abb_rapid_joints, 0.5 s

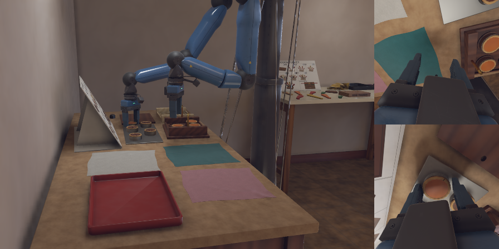R joints -17 29 51 0 -79 62, 569 -63 27, 0 0 -100, -70 -71 0, 64. L joints 5 -8 119 0 -112 -28, 376 244 141, 0 0 -100, -38 -92 0, 64. Torso joints 802. Base. Camera 546 1728 460, -14 -96 -24, -99 14 1
T_ROB_R: MoveAbsJ [-17.3,28.7,50.6,0.1,-79.1,62.0], vmax, fine, tool0;
T_ROB_R: g_MoveTo 64.3;
T_ROB_L: MoveAbsJ [5.4,-7.6,119.1,0.1,-111.7,-28.0], vmax, fine, tool0;
T_ROB_L: g_MoveTo 64.3;
Set_torso [802.1];
Set_base [0.0,0.0,0.0];

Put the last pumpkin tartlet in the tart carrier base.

T_ROB_R: MoveAbsJ [-17.1,29.3,49.2,0.3,-78.7,61.8], vmax, fine, tool0;
T_ROB_R: g_MoveTo 61.3;
Set_base [-0.1,0.1,0.0];
